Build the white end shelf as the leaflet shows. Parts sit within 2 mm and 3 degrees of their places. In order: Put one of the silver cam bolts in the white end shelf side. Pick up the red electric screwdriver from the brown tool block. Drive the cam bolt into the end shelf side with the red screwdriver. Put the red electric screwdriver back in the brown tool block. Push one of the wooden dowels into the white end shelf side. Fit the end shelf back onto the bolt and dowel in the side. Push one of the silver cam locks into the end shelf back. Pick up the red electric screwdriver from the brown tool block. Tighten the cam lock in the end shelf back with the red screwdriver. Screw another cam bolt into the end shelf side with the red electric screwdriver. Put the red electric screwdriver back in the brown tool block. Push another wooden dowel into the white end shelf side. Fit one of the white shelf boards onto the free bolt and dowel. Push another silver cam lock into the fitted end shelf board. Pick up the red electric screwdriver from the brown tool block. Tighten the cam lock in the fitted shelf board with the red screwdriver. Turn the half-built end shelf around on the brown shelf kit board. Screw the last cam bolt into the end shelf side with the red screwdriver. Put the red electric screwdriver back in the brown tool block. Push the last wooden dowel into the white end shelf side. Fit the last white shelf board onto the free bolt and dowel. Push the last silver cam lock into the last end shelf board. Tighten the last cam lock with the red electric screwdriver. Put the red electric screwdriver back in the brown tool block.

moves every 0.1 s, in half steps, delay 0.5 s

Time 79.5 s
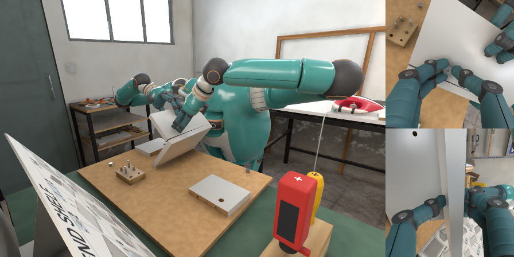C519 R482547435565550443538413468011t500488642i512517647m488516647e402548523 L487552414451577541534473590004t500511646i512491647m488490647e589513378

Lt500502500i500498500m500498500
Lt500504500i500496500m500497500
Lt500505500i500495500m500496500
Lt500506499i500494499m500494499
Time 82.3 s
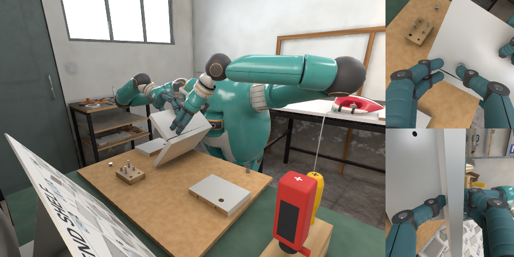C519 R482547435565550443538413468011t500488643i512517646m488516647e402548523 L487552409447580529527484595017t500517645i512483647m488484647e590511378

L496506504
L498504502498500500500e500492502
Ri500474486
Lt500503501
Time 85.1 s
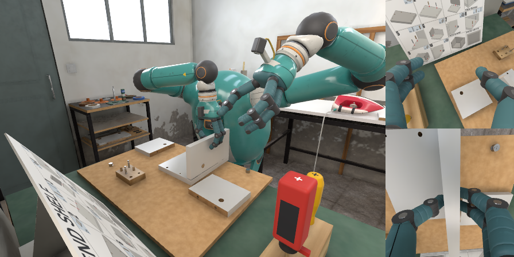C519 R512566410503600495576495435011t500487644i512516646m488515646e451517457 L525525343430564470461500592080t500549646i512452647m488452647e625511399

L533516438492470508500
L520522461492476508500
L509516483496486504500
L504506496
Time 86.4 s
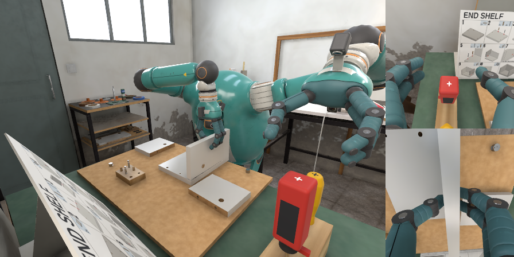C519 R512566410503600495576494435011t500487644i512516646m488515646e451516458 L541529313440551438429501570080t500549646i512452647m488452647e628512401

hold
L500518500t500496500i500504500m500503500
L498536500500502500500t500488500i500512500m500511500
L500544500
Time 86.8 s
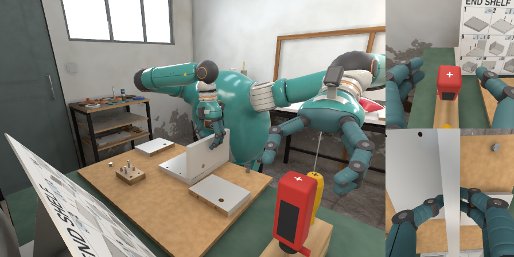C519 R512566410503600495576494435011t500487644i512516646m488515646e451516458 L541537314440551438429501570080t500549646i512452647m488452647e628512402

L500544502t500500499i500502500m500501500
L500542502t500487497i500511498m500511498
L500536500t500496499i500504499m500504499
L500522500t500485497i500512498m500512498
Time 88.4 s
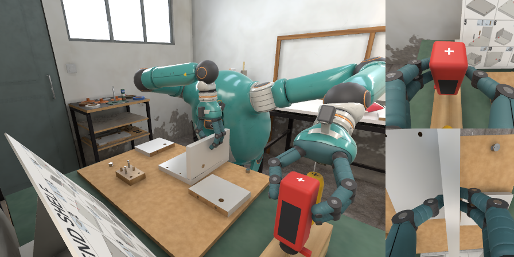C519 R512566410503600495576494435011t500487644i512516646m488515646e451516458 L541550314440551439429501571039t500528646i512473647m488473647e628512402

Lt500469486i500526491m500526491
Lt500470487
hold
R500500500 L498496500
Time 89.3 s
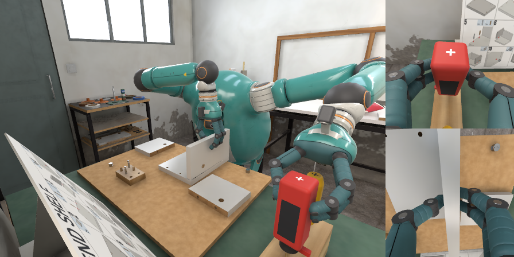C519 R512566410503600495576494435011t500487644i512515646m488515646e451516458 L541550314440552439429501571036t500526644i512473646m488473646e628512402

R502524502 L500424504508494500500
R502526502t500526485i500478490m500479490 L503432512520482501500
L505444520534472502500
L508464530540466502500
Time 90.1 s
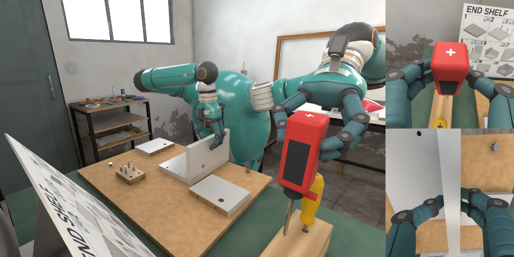C519 R512566410503600494576494435011t500487643i512516645m488516645e451517458 L542525317447560440421491561036t500526644i512473646m488473646e625511399

L510528546542464500500
L508536546542466502500
L508542546542466502500
L509548548542466502500
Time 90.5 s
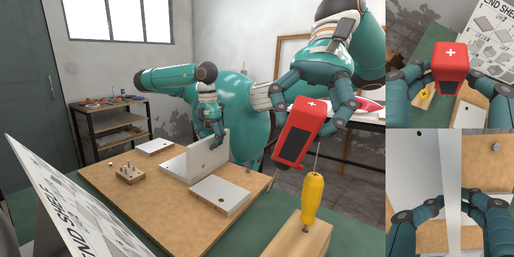C519 R512567410504600494576493435011t500488642i512516645m488516645e451517458 L544525327462579451408474529036t500526644i512473646m488473646e621510395

L509552548542466502500
L509556548542466502500
L507560550542466502500
L505566550542466502500
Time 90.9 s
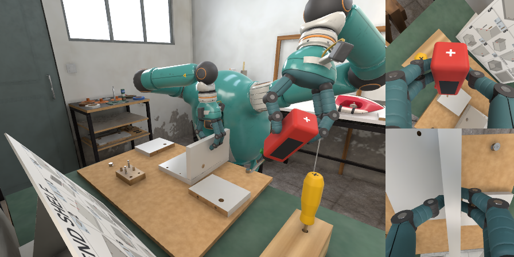C519 R512567410504600494576493435011t500488642i512516645m488516645e451517458 L546532336471590466405469500036t500526644i512473646m488473646e619510394

L503570548542466502500
L500576546542466502500
L498578546542466502500
L494582542540468502500
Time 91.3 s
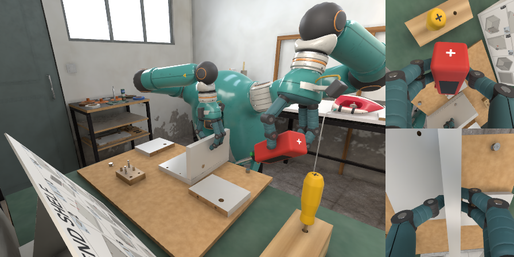C519 R512567410504600494576493435011t500488642i512516645m488516645e451517458 L547544348475596488410473466036t500526644i512473646m488473646e620511394

L490582537536472502500
L487566527526480501500
L489546517518486501500
L494524506
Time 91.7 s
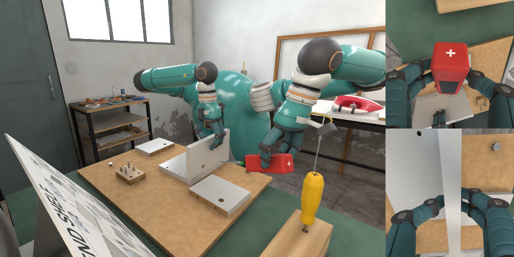C519 R512567410504600494576493435011t500488642i512516645m488516645e451517458 L547561359474596511423486438036t500526644i512473646m488473646e622512396

hold
L502498498500500500500
hold
L498496498
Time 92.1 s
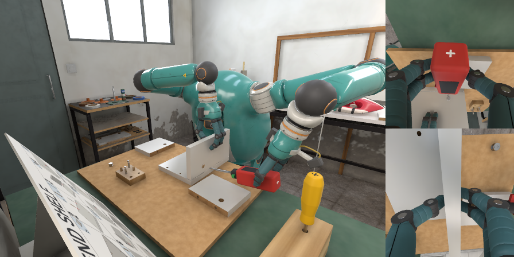C519 R512567410504600494576493435011t500488642i512516645m488516645e451517458 L545576366470592526435501424036t500526644i512473646m488473646e621513394

L490490505
L485484511
L490488509
L496496504
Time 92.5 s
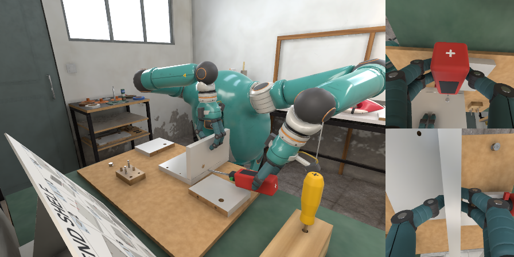C519 R512567410504600494576493435011t500488642i512516645m488516645e451517458 L545576366470592526435501424036t500526644i512473646m488473646e621513394

L498500502
L496500502
L494500502
L494500502
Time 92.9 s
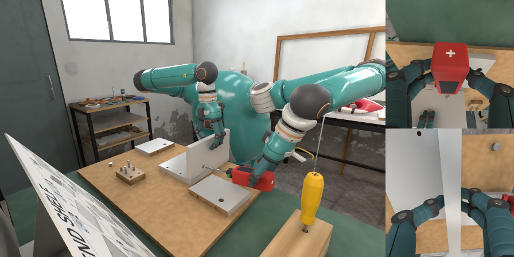C519 R512567410504600494576493435011t500488642i512516645m488516645e451517458 L542574368471592526435501424036t500526644i512473646m488473646e621513394

L496500502
L494500504502500502500
L492500504
L490500507
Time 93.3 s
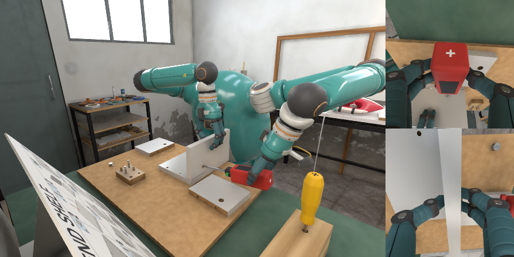C519 R512567410504600494576493435011t500488642i512516645m488516645e451517458 L542574369471592526435501424036t500526644i512473646m488473646e621513394

L490500509
L488502509
hold
hold
hold
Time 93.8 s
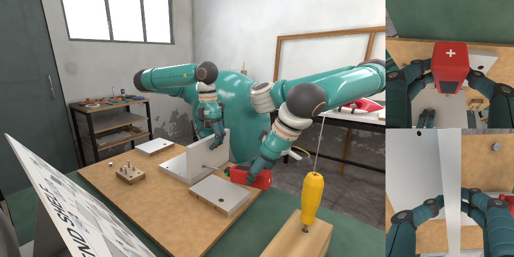C519 R512567410503600494576494435011t500487642i512516645m488516645e451517458 L541574369470592526435501424036t500526644i512473646m488473646e621513394

hold
hold
hold
hold
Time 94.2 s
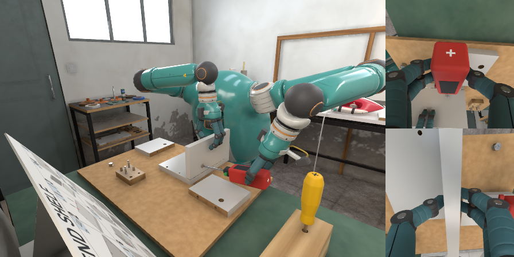C519 R512567410503600494575494435011t500487642i512515645m488515645e450517458 L540574370470592526435501424036t500526644i512473646m488473646e620513394

hold
hold
hold
hold
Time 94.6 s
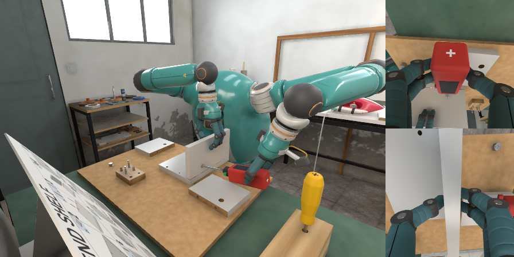C519 R512567410503600494575494435011t500487642i512515645m488515645e450517458 L540574370470592526435501424036t500526644i512473646m488473646e620513393

hold
hold
hold
hold
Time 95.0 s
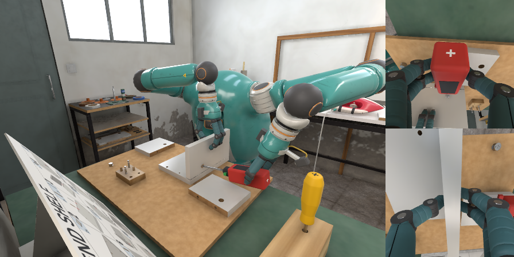C519 R512567410503600494575494435011t500487642i512515645m488515645e450517458 L540574370470592526435501424036t500526644i512473646m488473646e620513393

hold
hold
R504522500
hold
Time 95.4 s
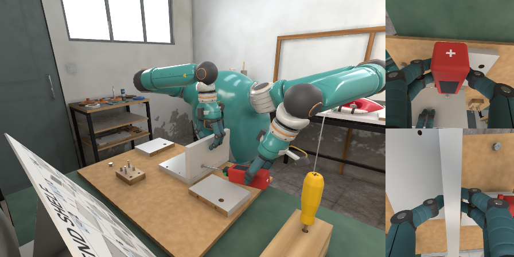C519 R512567410503600494575494435011t500487642i512515645m488515645e450517458 L540574370470592526435501424036t500526644i512473646m488473646e620513393

hold
hold
hold
hold
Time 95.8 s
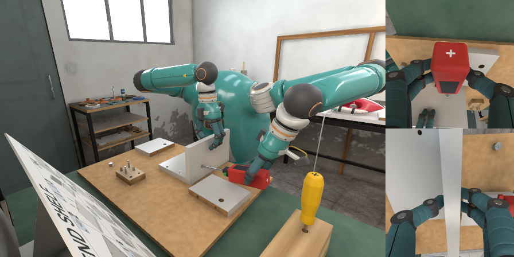C519 R512567410503600494575494435011t500487642i512515645m488515645e450517458 L540574370470592526435501424036t500526644i512473646m488473646e620513393

R504510500 L504498496
R502498500502500502500 L511492489
R502484498511500511500 L517478485500500500500
R504468498517500521500 L519460485
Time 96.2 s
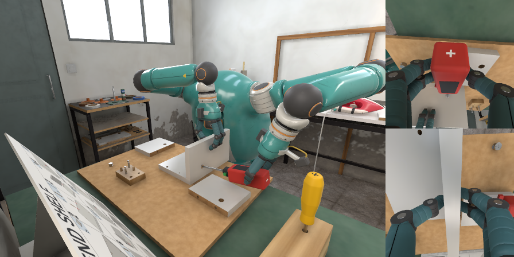C519 R512567410503600494575494435011t500487642i512515645m488515645e450517458 L540574370471592527435501424036t500526644i512473646m488473646e620513393

R504454500513500515500 L515440489
R500452502504504506500t500528484i500480491m500480491 L514432491
R490458501500518502500 L527450477
R480468499500532502500 L544480460
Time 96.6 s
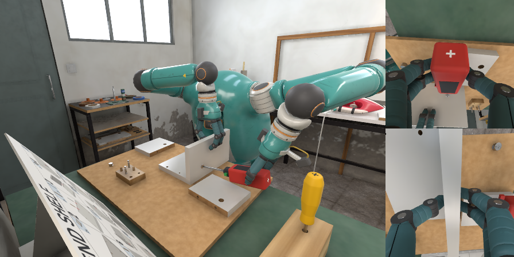C519 R511566410502600496575496434012t500487643i512516645m488515645e453516457 L542573369470592527435501424036t500526644i512473646m488473646e621513394

R472478497502544502500 L546498459
R464484498502548502500t500530483i500481493m500482493e483484511 L535506472
R456490498500550500500 L517504487
R454494498500550500500 L506500496
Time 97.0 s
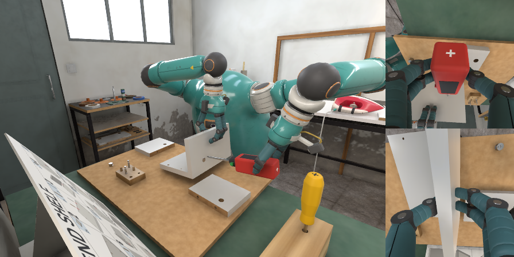C519 R511557410494600504571507430012t500485644i512514644m488514644e459511456 L546560365470592527435501424036t500526644i512473646m488473646e622512395

R452500499502550502500 L500500500
R452500497502550502500
R452500499502550500500
R452502499502550500500
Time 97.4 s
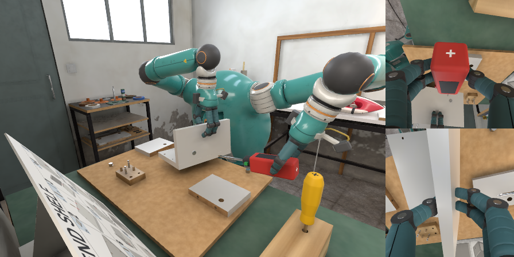C519 R505554409495600506548507413012t500485644i512514645m488514645e454508459 L554561358470592527435501424036t500526644i512473646m488473646e623511396

R452504499502550500500e473498515
R452504497500550500500e473494517
R454502498500550502500t500530481
R456502498502550500500
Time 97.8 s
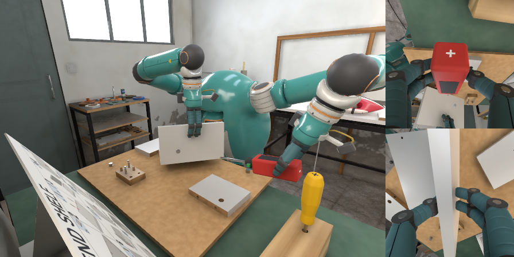C519 R493555409498600507508507401012t500485645i512514645m488514645e447509461 L554561358470592527435501424036t500526644i512473646m488473646e623511396

R460506498502550500500
R466506498502548500500
R478508499502538500500
R488516501502526500500
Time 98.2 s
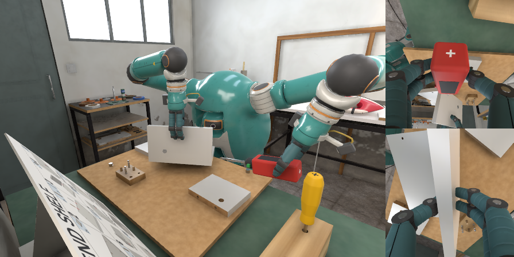C519 R484556408501600507475507403012t500485645i512514645m488514645e441509465 L554561358471592527435501424036t500526644i512473646m488473646e622512396

R496524502500512500500
R500528502496504502500
R500522502492500506500
R500514502490500509500
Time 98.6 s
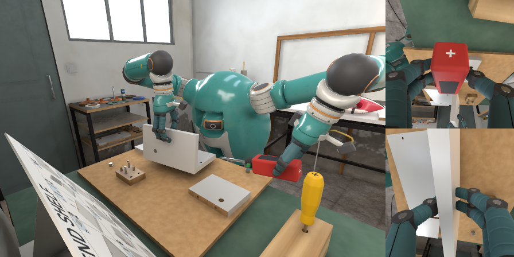C519 R476559408503600507440507420012t500485645i512514645m488514645e437510468 L554561358470592527435501424036t500526644i512473646m488473646e622512396

R502510504491500511500e498486506
R504510504490498509500
R502506502t500528483i500478491m500479491
R500504502498500502500
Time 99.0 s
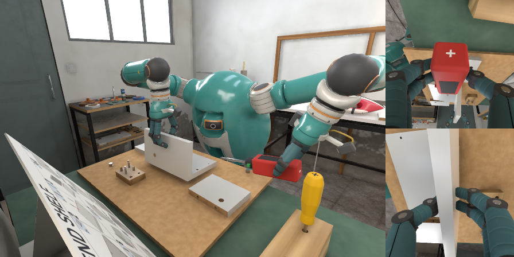C519 R475564408502600504435504424012t500486644i512515645m488515645e434512469 L554561358470592527435501424036t500526644i512473646m488473646e622512396

hold
hold
Rt500521489i500483493m500483493
Rt500507497i500494498m500494498
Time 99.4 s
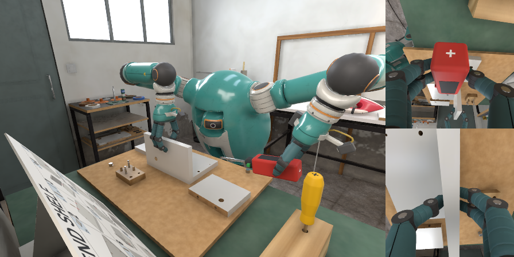C519 R475566408495600496436494423011t500488643i512516646m488516646e433510470 L554561358470592527435501424036t500526644i512473646m488473646e622511396

Rt500499500i500501500m500501500
Rt500498500i500502500m500502500
Rt500497500i500503500m500503500
Rt500496500i500503500m500504500
Rt500490501i500507500m500507500
Rt500491502
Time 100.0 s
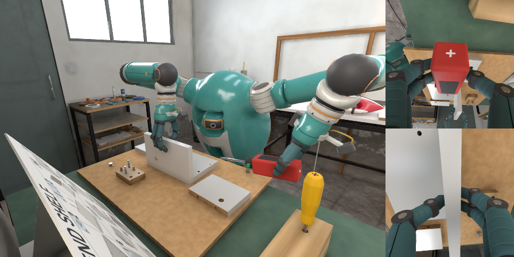C519 R475566408494600496436493424013t500487643i512517646m488517646e434510470 L554561358470592527435501424036t500526644i512473646m488473646e622511396

Rt500493502
Rt500496501
Lt500471488m500527490
hold
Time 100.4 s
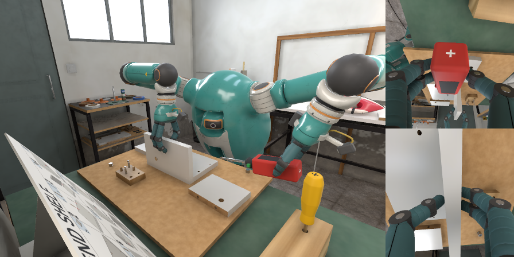C519 R475567408494600496436493424021t500483643i512520646m488521646e434510470 L554561358470592527435501424036t500526644i512473646m488473646e622511396

hold
hold
hold
hold
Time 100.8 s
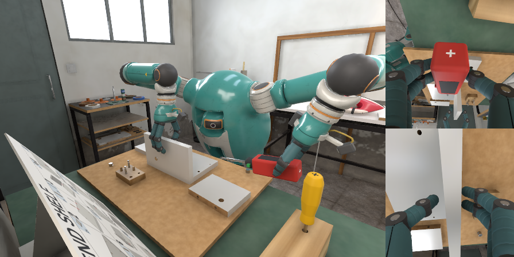C519 R475567408494600496436494424035t500473645i512526647m488526646e434510470 L554561358470592527435501424036t500526644i512474646m488474646e622511396

R498502498
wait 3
R500478502t500504500i500495500m500495500
R500454500
R500436500500504500500t500504500i500495500
R496430500502508502500t500504500i500495500m500495500
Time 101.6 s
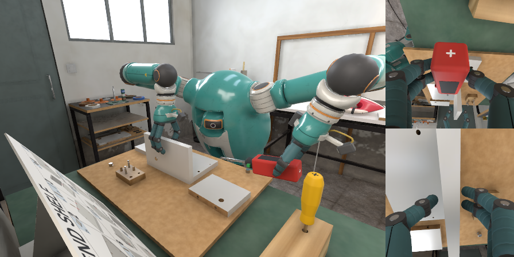C519 R475567408494600496436493424035t500473645i512526647m488526646e434511470 L554561358470592527435501424036t500526644i512474646m488474646e622511396

R476430501504524506500t500504500i500495500m500495500
R458438502506540508500t500504500
R440464501507550510500i500498499
R430492502507552510500t500509497i500493498m500493498e500488506
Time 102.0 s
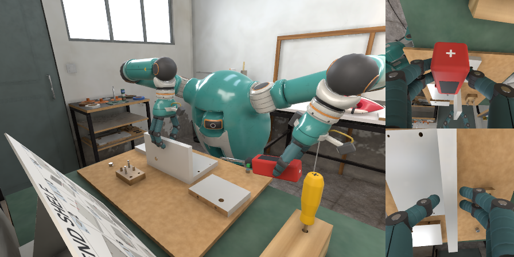C519 R475557408494600497434494425026t500477645i512521647m488521646e435507470 L554561358470592527435501424036t500526644i512474646m488474646e622511396

R424518502509554510500t500502500i500498500m500498500e492502506
R422534502509554510500t500506498i500495499m500495498e490514501
R426554502507552510500t500497502i500503501m500503501
R430572502507550510500
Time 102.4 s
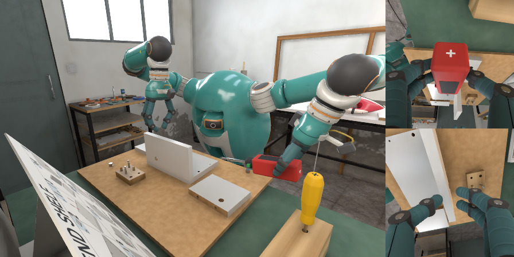C519 R465546408489599503415492447017t500482645i512516646m488517646e437501471 L554561358470592527435501424036t500526644i512474646m488474646e622511396

R442578501507544510500
R460582502504536508500
R478572501502524506500t500499500
R490552501502514502500
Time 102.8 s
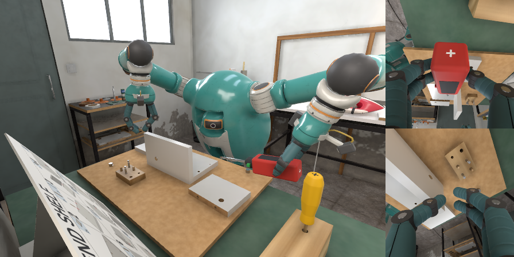C519 R449556409486598514402488483011t500485644i512514646m488514646e435504472 L554561358471592527435501424036t500526644i512474646m488474646e622512396

R496526500
R500508500500502500500
hold
hold
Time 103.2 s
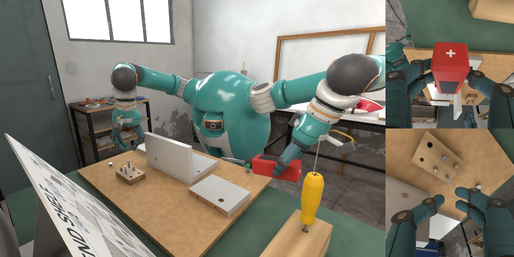C519 R441570410486597521401484505016t500483646i512516646m488516646e432512470 L554561358470592527435501424036t500526644i512474646m488474646e622512396

hold
hold
R498512500498500500500
R498524500496500500500e494500504
R500528502e494504504
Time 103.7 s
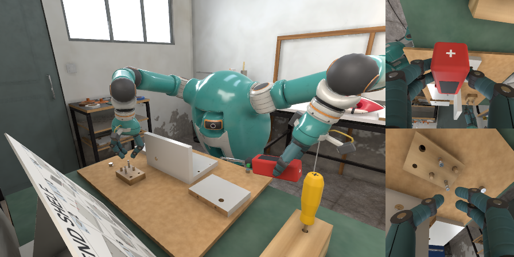C519 R441573410486597522402484508016t500483645i512516646m488516646e432515470 L554561358470592527435501424036t500526644i512474646m488474646e622512396

R502524502
R500514500
R500506500
hold
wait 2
